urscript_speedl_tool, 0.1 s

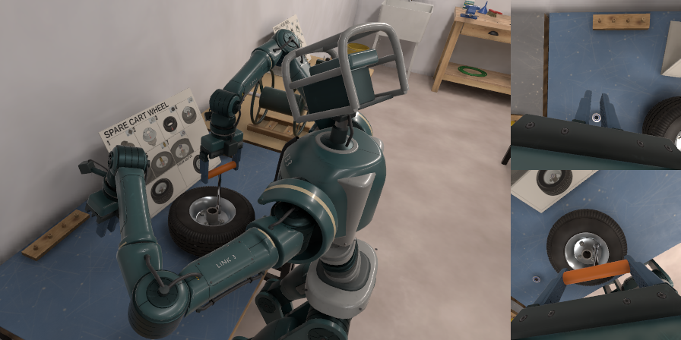R -36 634 909, -1 100 0, 72 0 69, 100. L -279 652 673, -33 94 5, 54 14 83, 17. Base. Camera 844, 6 56 83, 100 -10 0

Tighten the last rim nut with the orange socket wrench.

speedl(in_tool([0.000, 0.000, 0.000, 0.00, -0.01, 0.46]), a=5) # right
rq_move(47) # right
speedl(in_tool([0.000, 0.000, 0.000, 0.00, 0.00, 0.00]), a=5) # left
rq_move(215) # left
set_base([0.000, 0.000, 0.00])
